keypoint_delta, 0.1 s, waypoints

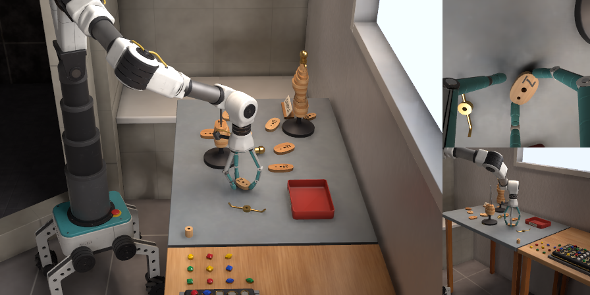R 63 1260 1733, 0 100 0, 76 0 65, 52, tips 0 -25 200, 32 17 200, -32 16 200. Base. Camera 1285, 0 54 84, 100 0 0

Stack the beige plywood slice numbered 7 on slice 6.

R490430520507500515493500485t500500500i477497495m524497495 B500500500
